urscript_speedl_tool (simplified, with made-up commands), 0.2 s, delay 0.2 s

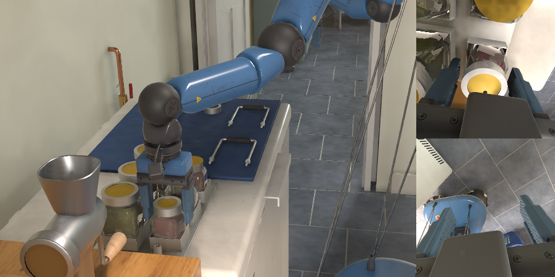R 319 592 2131, 0 100 0, 62 0 79, 94. L -104 607 1058, 0 100 0, 97 0 -26, 70. Base. Camera 677, -2 40 92, 100 5 0

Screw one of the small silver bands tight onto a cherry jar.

right: speedl(in_tool([0.000, 0.000, 0.000, 0.00, 0.00, 0.00]), a=5)
right: rq_move(0)
left: speedl(in_tool([0.000, 0.000, 0.002, 0.00, 0.00, 0.00]), a=5)
left: rq_move(133)
set_base([0.000, 0.000, 0.00])
